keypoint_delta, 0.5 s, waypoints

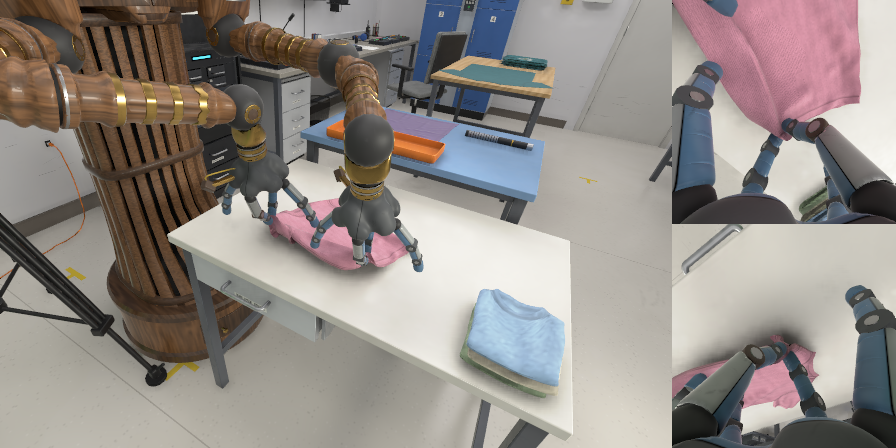R -135 471 704, 11 98 19, 22 -21 95, 0, tips 0 -8 180, 115 0 177, 0 11 180, -116 0 177. L 92 471 574, 10 98 19, 30 -21 93, 0, tips 0 9 179, 115 0 177, 0 -10 180, -115 0 177. Base. Camera 1231, 4 57 82, 100 -6 0

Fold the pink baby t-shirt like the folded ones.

R480519469503499504503499504t500530479i500500500m500460468r500500500 L480519469504499503505500503t500473481i500500500m500540468r500500500 B500500500
